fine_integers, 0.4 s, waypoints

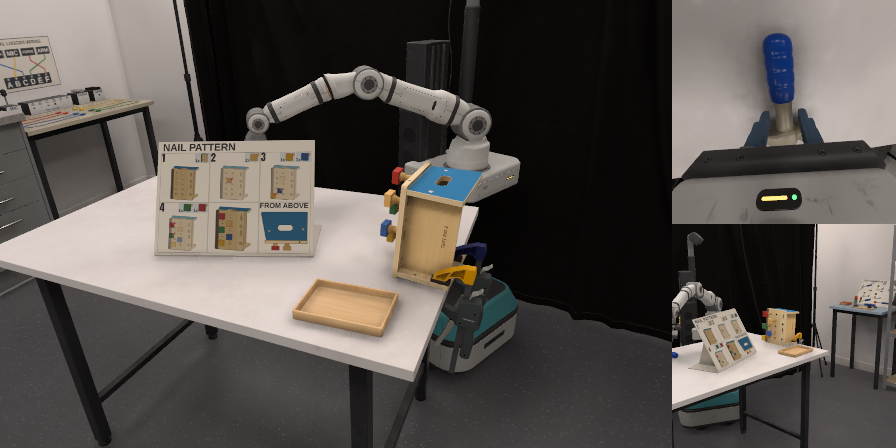R -354 -664 36, -21 -15 -97, -78 -58 25, 40. Base. Camera 1005 -1365 570, -71 56 -43, 63 77 -4
-35423,-66404,3564,25970,-13072,-1716,3986,0,0,0

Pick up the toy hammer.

-35763,-66659,2083,25961,-13071,-1716,3987,1,0,0
